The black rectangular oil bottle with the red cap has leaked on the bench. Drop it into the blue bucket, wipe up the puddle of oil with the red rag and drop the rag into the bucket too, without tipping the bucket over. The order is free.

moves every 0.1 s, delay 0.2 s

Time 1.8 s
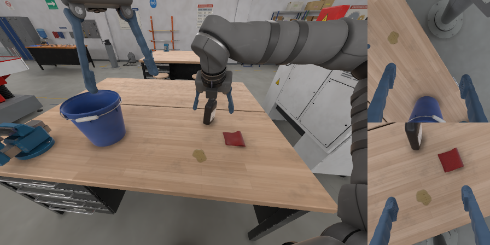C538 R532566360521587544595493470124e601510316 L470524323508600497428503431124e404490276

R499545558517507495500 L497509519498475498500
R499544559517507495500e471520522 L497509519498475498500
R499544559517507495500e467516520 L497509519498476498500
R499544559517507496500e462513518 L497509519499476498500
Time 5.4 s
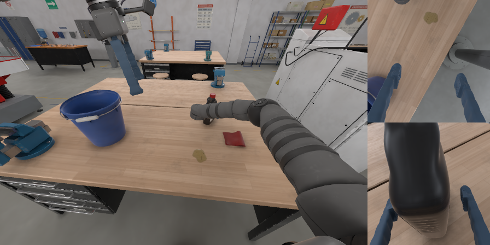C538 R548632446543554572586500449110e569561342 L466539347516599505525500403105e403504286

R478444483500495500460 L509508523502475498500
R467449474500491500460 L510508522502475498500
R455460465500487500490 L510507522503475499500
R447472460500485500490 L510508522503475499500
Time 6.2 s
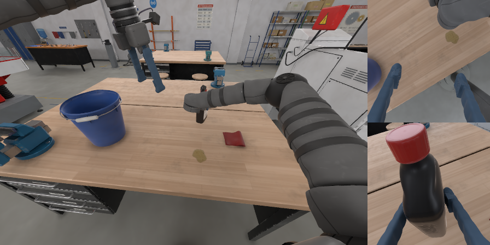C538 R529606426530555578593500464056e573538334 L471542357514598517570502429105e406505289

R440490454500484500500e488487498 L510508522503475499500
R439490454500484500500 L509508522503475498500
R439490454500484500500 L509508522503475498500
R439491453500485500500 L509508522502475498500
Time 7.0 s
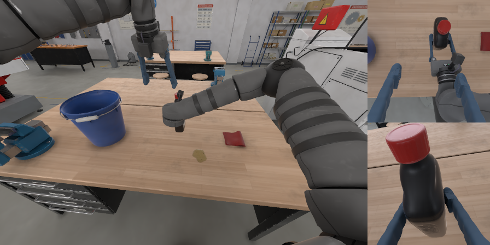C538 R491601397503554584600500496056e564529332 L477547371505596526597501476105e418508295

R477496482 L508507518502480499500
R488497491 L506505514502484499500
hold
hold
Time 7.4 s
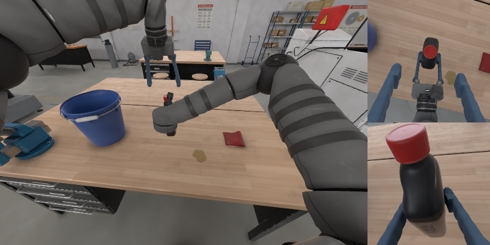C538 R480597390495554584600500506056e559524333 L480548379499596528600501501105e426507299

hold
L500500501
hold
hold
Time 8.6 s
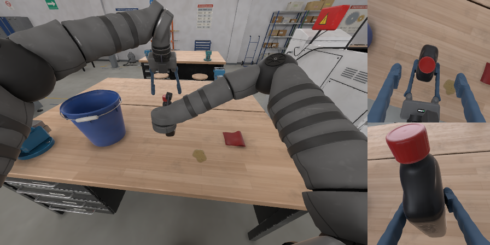C538 R479597390494554584600500507056e558524333 L480561387498596529600500507105e429514304

L499550517
L500544514
L500537511
L499530509
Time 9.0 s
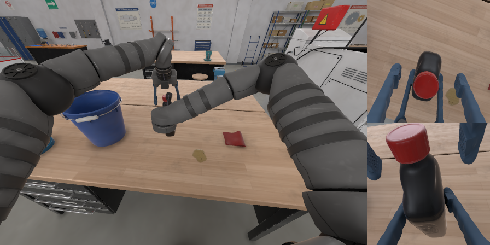C538 R479597390494554584600500507056e558524333 L479578393498596529600500507105e429524308

L499520506
hold
hold
hold
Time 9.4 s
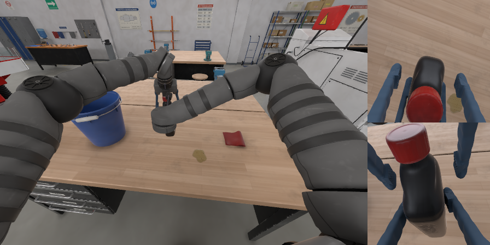C538 R479597390494554584600500507056e558524333 L479587396498596529600500507105e430530310

hold
L500500500500499500460
L500500500500499500460
L500500500500500500460
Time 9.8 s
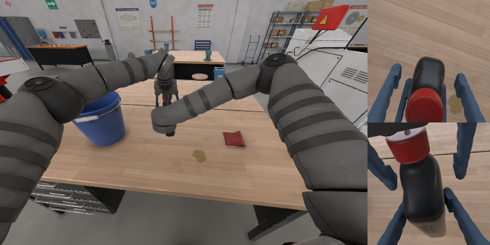C538 R479597390494554584600500507056e558524333 L479588396498595530600500507105e430531310

hold
L500500499500500500460
L500500499500500500460
L500500500500500500460
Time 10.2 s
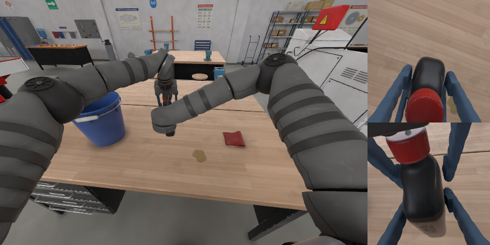C538 R479599388494554584600500507056e558526331 L479590395498595530600500507065e430533309

L500499500500500500460
L500499500500500500460
L500500500500500500490
L500500500500500500490
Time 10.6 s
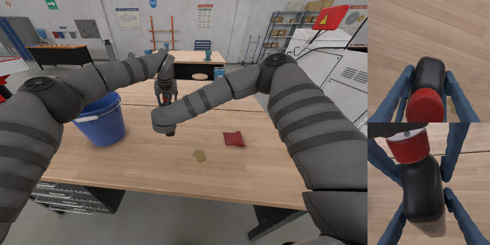C538 R479597390494554584600500507056e558524333 L479588396498596530600500507057e430531310

L500500500500500500490
hold
hold
hold
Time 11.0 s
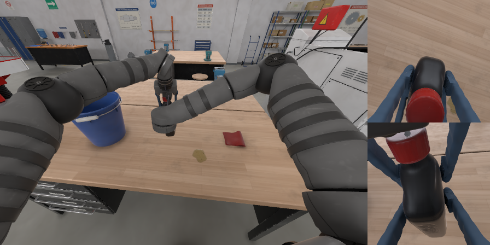C538 R479597390494554584600500507056e558524333 L479588396498596530600500507057e430531310

hold
R500500500500499500528
hold
hold
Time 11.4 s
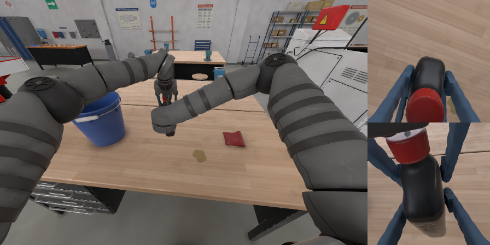C538 R479597390494554584600500507056e558524333 L479588396498596530600500507057e430531310

hold
hold
L500498500
hold
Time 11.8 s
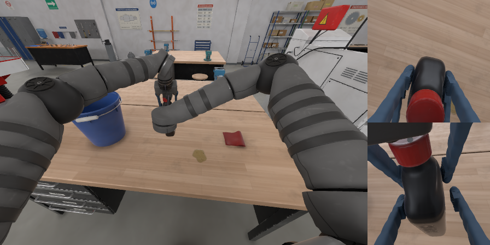C538 R479596390494554584600500507084e558524333 L479588396498595530600500507057e430531310

hold
hold
hold
R501500493
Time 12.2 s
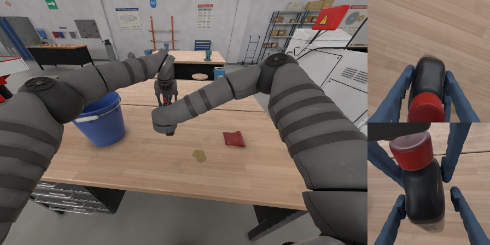C538 R479596390493554584600500508084e558524333 L479588396498595530600500507057e430531310

R502500482
R502500466 L500494502
R504500450e485475490 L500485505
R512501444498502500500e490474489 L499473510501500500500
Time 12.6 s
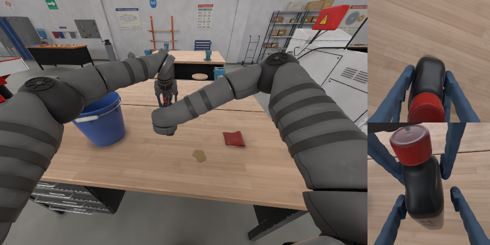C538 R480597387493554584600500508084e558523333 L479588396498595530600500507057e430531310

R525501448495504501500 L497462515503500500500
R541502465490507502500 L493453518504500500500
R556504487485510504500 L488449518504500500500
R566504505481512505500 L481447515504500500500
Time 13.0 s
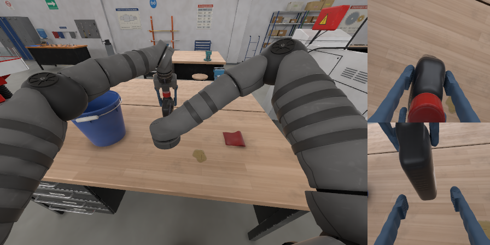C538 R485601373493556582600501508084e558520334 L479584402497595531600500509057e436533312

R571505515479513505500 L472448510504500501500
R573505519479513505500 L463450505505500501500
R573505520479513505500 L454453500
R573505520479514506500e571524480 L448456496504500500500
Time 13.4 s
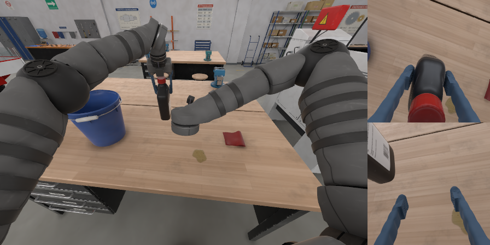C538 R503600370500571571600506493084e576519326 L472566402498594535600500507057e438525307

R573504520479514506500e563525479 L446459493504500500500
R573504520480514506500 L445460491504500500500
R572504520480513505500 L444461490504500500500
R572504520480513505500 L445461491503500500500
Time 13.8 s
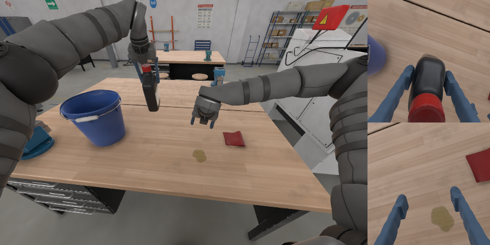C538 R526602376504585552597509477084e599525320 L456553401497592539600500507057e428518303

R572504520479513505500 L446463491503500500500
R572504519479513505500 L452467492503500500500
R573504519480513505500 L461472494
R569506518480513505500 L473481495502500500500
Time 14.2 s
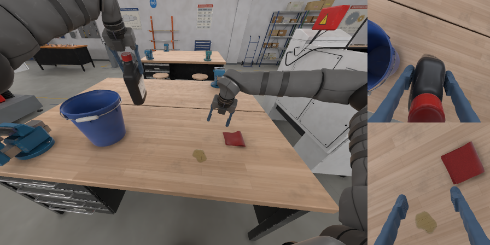C538 R549601384505595532592508462084e612528315 L440539400498591542600500507057e417510299

R565511517480514506500 L485489497
R555522515482512505500
R544537512487509503500
R531545509
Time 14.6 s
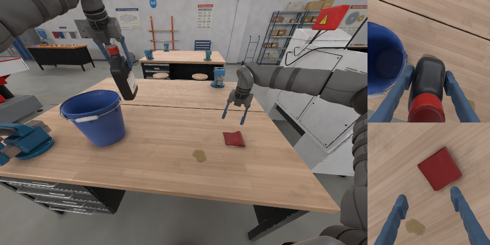C538 R571605388502600509585503448084e615533312 L431535397497590544600499507057e412510294

R519545505497502500500
R510534502
R504521501
hold
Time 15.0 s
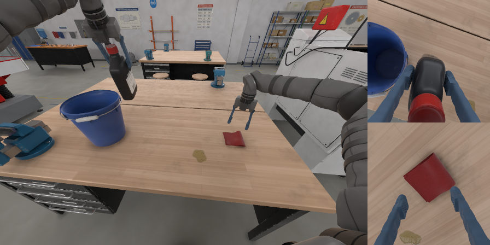C538 R580618391500600499582500443084e614540315 L430535397497590544600499507057e411510294

hold
hold
hold
L489499499501499501500
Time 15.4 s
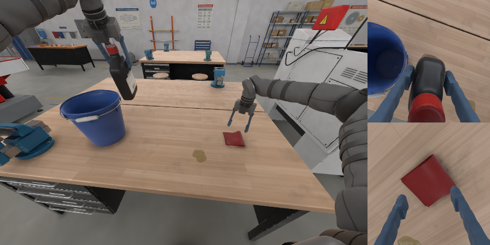C538 R581620392500600500582500443084e614540317 L431533399498590544600499507057e411507296

L476499499
L456499498502499503500
L442499497503500503500
L432500497504500504500
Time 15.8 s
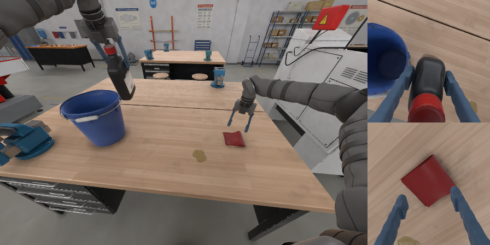C538 R581622391500600500582500443084e614542316 L426535397496589545600500508057e410510293

L427500496504500504500
L425501496504499505500
L425502496504499505500
L426507497505499505500
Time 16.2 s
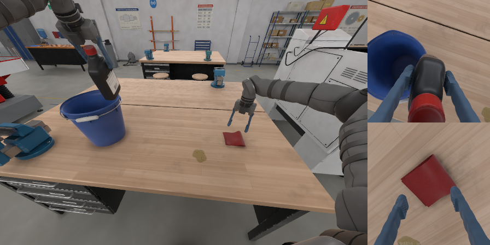C538 R582624396500600500583500444084e616544322 L407537399492587548600504509057e402513292

L430516498505499505500
L442533500502500503500
L457549502498500501500
L475563505494500499500
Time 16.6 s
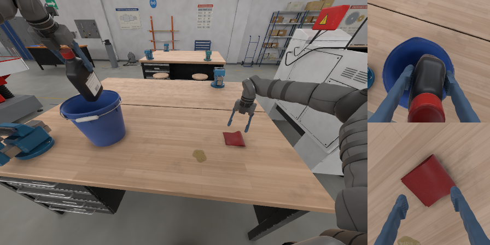C538 R581620392500600500582500443084e614540317 L383537397488584553599509509057e389512286

L487570506493500498500
L494573507493500498500
L496574506494500498500
L497574507494500498500
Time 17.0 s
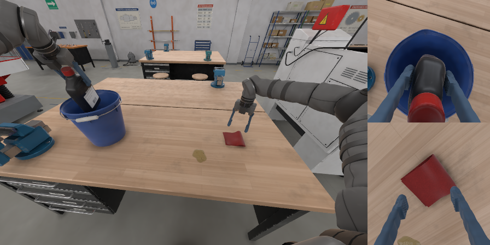C538 R581620392500600500582500443084e614540317 L375556399489587548599508508057e383521287

L498573506494500498500
L498572506494500498500
L498569506494500498500
L498560505495500498500
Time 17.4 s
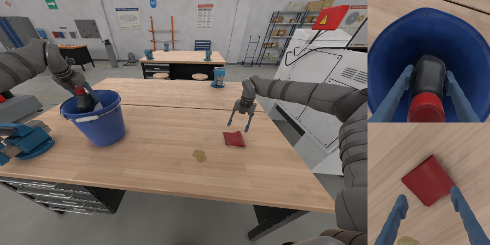C538 R581620392500600500582500443084e614540317 L374579401491590542599507507057e382532290

L498549503
L500539501
L500531500
L500521500
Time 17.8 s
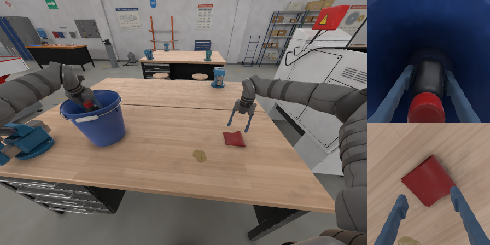C538 R581620392500600500582500443084e614540317 L373598403493592538600505507057e385542295

hold
hold
hold
L500499499
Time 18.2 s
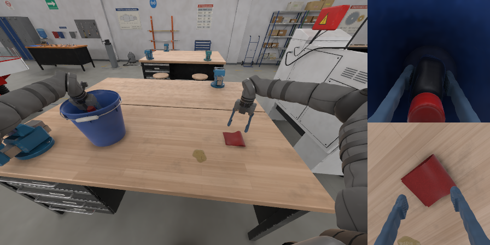C538 R581620392500600500582500443084e614540317 L373605403493592538600505507057e384546295

hold
hold
L500500500500500500540
L500500500500500500540
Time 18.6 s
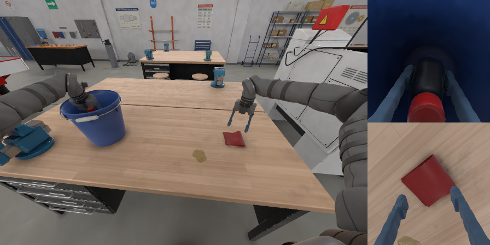C538 R581620392500600500582500443084e614540317 L373605403493592538600505507057e384546295

L500500500499500500540
L500500500499500500540
L500501500499500500538
hold
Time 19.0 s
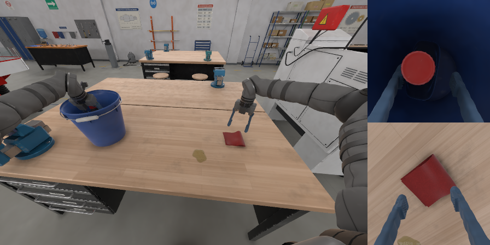C538 R584620393500600500582500442084e617540318 L376605405493592538600505507096e387546297

hold
hold
L500500500
hold
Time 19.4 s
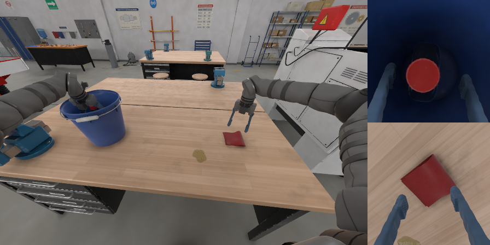C538 R582624396500600500583500444084e616544322 L373609404492593537599505509124e387550297

hold
hold
L500498500
L500489500
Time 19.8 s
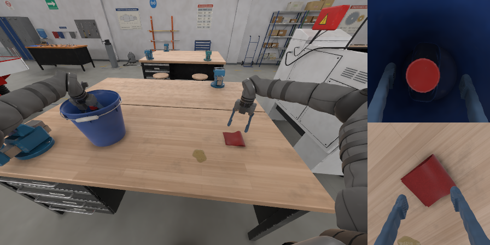C538 R584620393500600500582500442084e617540318 L376605405493593537600505507124e387546297

R500502500 L500477500
R499511498 L500460500
R498523497 L500446500501500500500
R497537496 L500436500503500502500
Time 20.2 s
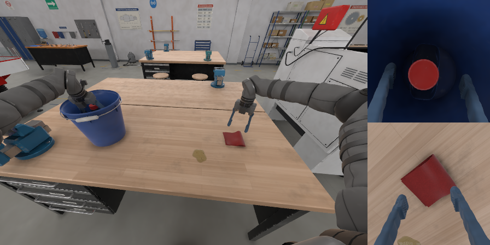C538 R581620392500600500582500443084e614540317 L373601403493593537600505507124e385545296

R496545495 L500431501505499504500
R497546496 L500430501507499506500
R498541497 L499432501508498507500
R499536499 L499442501508498507500
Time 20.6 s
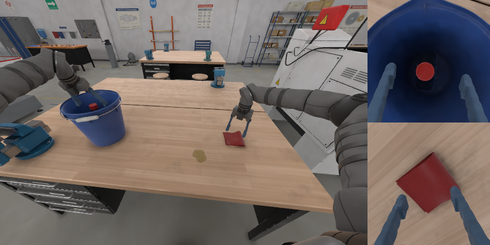C538 R581635395500600500583500444084e616548322 L373586404490591540599507509124e388540296

R499530499 L499455501507499506500
R500521500 L499472501504499504500
hold
R501511499 L500495501
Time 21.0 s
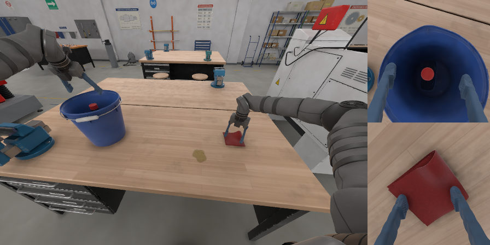C538 R583641392500600500582500442085e616550320 L376564405484587547599513510124e388527293

hold
hold
hold
hold
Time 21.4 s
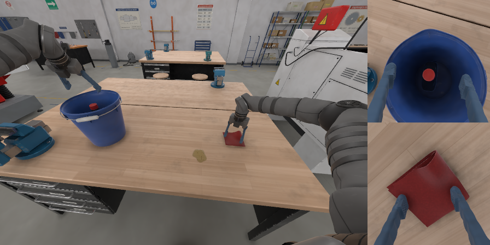C538 R580645395502600499583498444085e614554325 L373566404481586548598514512124e388529292

hold
L501501502
hold
hold
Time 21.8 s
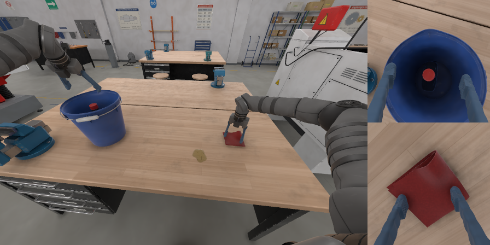C538 R580645395502600499583498444085e614554325 L373566404481586548598514512124e388529292

hold
hold
R501510499501500502490
R501510499501500502490
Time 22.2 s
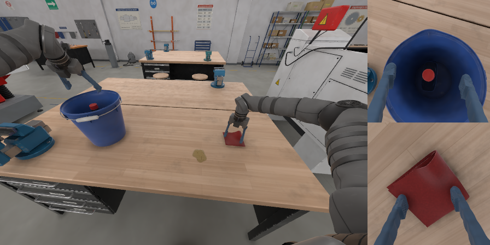C538 R580645395502600499583498444085e614554325 L373566404482586548598514512124e388529292

R501510499501500502490
hold
hold
R500510499501499503490
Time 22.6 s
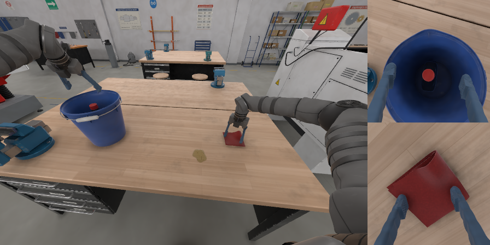C538 R580645395502600500583498444082e614554325 L373566405482586548598514512124e388529292

R500510499500499503490
R500510499500500503490
R500511499500500503490
R499511499501500503490
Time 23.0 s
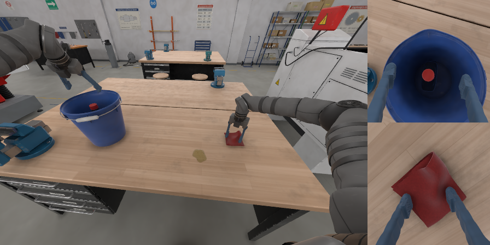C538 R581645395502600499583498444062e614553325 L373566404481586548598514512124e388529292

R500511499501499502490
R499510499501499502490
R499510499500500502490
R499510499500500502490
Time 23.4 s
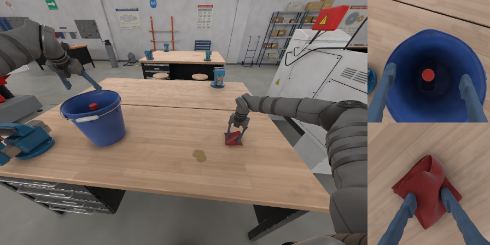C538 R581645395502600500583498444044e614554325 L373566404481586548598514512124e388529292

R499510499500500502490
R499510499501500502490
R499510499501499502490
R500509499500500502490
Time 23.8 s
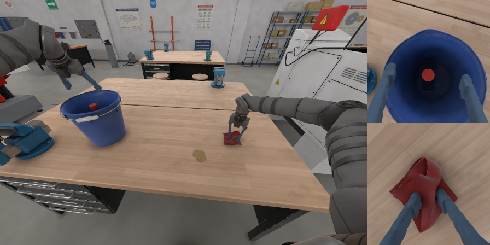C538 R581645395502600500583498444026e614554325 L373566404481586548598514512124e388529292

R500509500500500502490
R500508500500500502494
R500508500500499501494
hold
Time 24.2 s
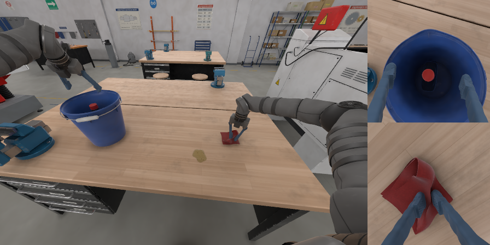C538 R580646395501600500582499443007e615554324 L373566404481586548598514512124e388529292

hold
hold
R500508499
hold
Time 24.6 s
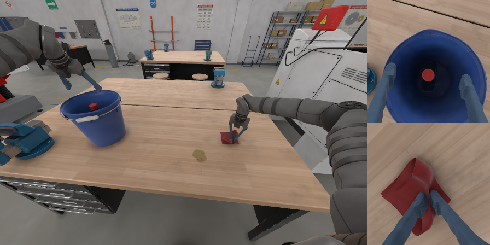C538 R581646395500600500583500444004e615554324 L373566404481586548598514512124e388529292

hold
hold
hold
hold
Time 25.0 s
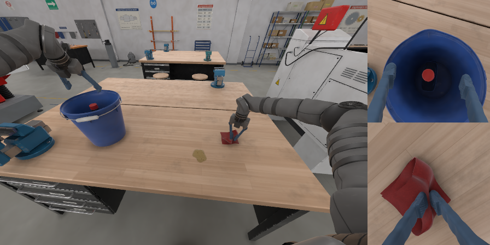C538 R581646395500600500583500444004e615554324 L373566405481586548598514512124e388529292

hold
hold
hold
hold
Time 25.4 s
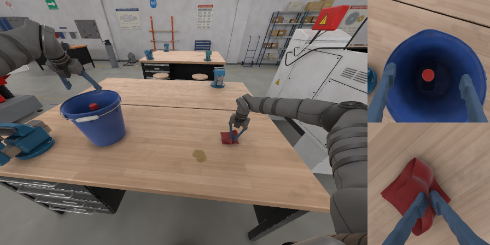C538 R581646395500600500583500444004e615554324 L373566405481586548598514512124e388529292

hold
hold
hold
hold
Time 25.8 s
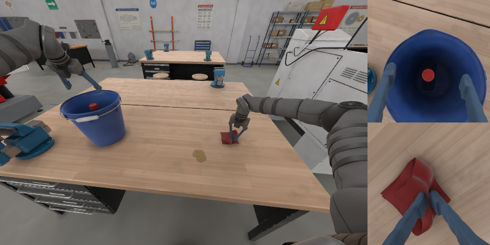C538 R581646395500600500583500444004e615554324 L373566405481586548598514512124e388529292

hold
hold
hold
hold
